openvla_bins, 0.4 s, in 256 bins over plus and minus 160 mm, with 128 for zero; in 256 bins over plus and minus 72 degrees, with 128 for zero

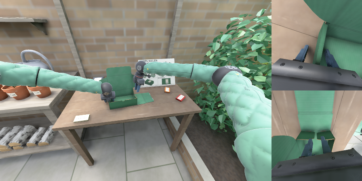R 10 -8 833, -15 83 53, 45 54 -72, 29. L -234 90 849, -12 49 86, 97 -13 21, 55. Base. Head -9 34. Camera 1384, 0 -82 -57

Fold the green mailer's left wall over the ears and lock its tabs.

175 124 140 134 86 95 29 132 124 121 111 129 125 186 128 128 128 128 128
